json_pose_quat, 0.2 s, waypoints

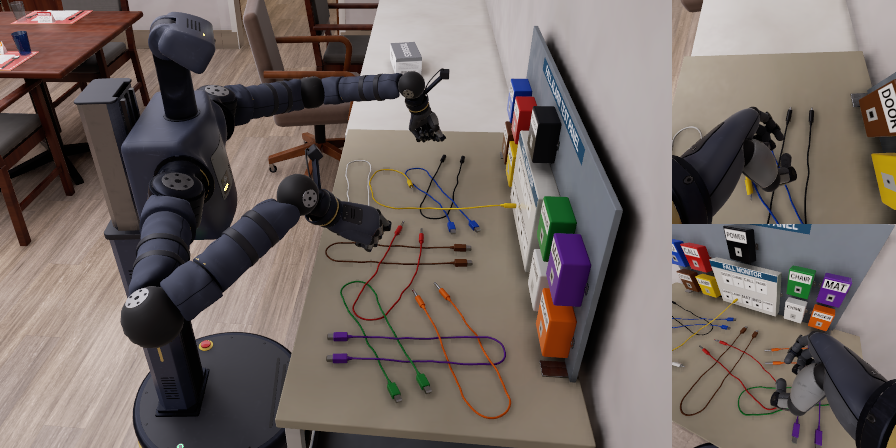R 441 -250 223, 3 50 -86, 100 -7 0, 14, tips 17 26 107, 18 67 108, 6 43 75, -10 40 67, -21 39 59. L 686 369 102, 51 -31 -80, 16 -88 45, 12, tips 17 -28 106, 17 -66 108, 7 -44 74, -10 -40 66, -21 -39 60. Base. Camera 426 -1244 941, -3 82 -57, 100 1 -4
{"right": {"position": [0.441, -0.250, 0.223], "rotation": [0.178, -0.707, -0.657, -0.189], "gripper": 0.014, "thumb": [0.017, 0.026, 0.107], "index": [0.018, 0.067, 0.108], "middle": [0.006, 0.043, 0.075], "ring": [-0.010, 0.040, 0.067], "little": [-0.021, 0.039, 0.059]}, "left": {"position": [0.686, 0.369, 0.102], "rotation": [0.202, 0.938, 0.139, 0.244], "gripper": 0.012, "thumb": [0.017, -0.028, 0.106], "index": [0.017, -0.066, 0.108], "middle": [0.007, -0.044, 0.074], "ring": [-0.010, -0.040, 0.066], "little": [-0.021, -0.039, 0.060]}, "base": [0.000, 0.000, 0.000]}

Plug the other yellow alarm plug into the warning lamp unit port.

{"right": {"position": [0.441, -0.249, 0.224], "gripper": 0.015, "thumb": [0.018, 0.026, 0.107], "index": [0.018, 0.068, 0.108]}, "left": {"position": [0.672, 0.360, 0.099], "rotation": [0.199, 0.952, 0.028, 0.229], "gripper": 0.014, "thumb": [0.017, -0.026, 0.106], "index": [0.017, -0.068, 0.107], "middle": [0.007, -0.043, 0.073], "ring": [-0.010, -0.040, 0.065]}}
